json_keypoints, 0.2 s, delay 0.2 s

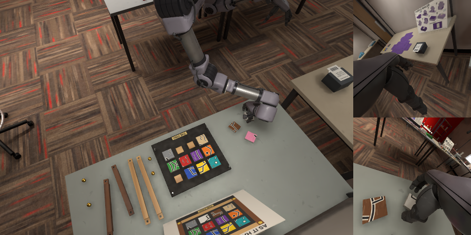R 420 -162 70, -1 0 -100, -38 93 0, 62, tips 15 8 124, 24 85 125, 5 85 125, -11 40 66, -27 38 59. L 410 340 311, 0 0 -100, -98 -18 0, 96, tips 15 12 123, 26 -105 124, 5 -106 125, -16 -106 122, -40 -102 103. Base. Camera 304 -801 1031, -22 44 -87, 92 38 -5
{"right": {"points": [420.6, -161.3, 190.1, 435.4, -199.7, 70.1, 404.3, -123.7, 70.0], "thumb": [14.7, 8.3, 124.3], "index": [24.0, 85.4, 125.1], "middle": [5.0, 85.5, 124.9], "ring": [-11.3, 39.7, 65.5], "little": [-27.1, 37.7, 59.2]}, "left": {"points": [410.0, 340.1, 431.0, 352.7, 329.8, 311.0, 466.9, 350.3, 310.9], "thumb": [15.0, 12.0, 123.1], "index": [25.9, -105.5, 124.4], "middle": [5.0, -106.2, 125.3], "ring": [-16.1, -106.3, 121.7], "little": [-39.7, -102.0, 103.2]}, "base": [0.0, 0.0, 0.000]}

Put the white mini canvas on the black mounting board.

{"right": {"points": [442.8, -122.8, 176.6, 456.3, -162.0, 56.7, 428.9, -84.4, 56.5], "thumb": [14.8, 7.9, 124.3], "index": [23.6, 85.0, 125.1], "middle": [5.0, 85.0, 125.0], "ring": [-11.5, 39.6, 64.8], "little": [-27.3, 37.8, 59.3]}, "left": {"points": [410.1, 340.2, 430.9, 352.9, 329.6, 311.0, 467.0, 350.1, 310.9], "index": [25.9, -105.4, 124.4]}}
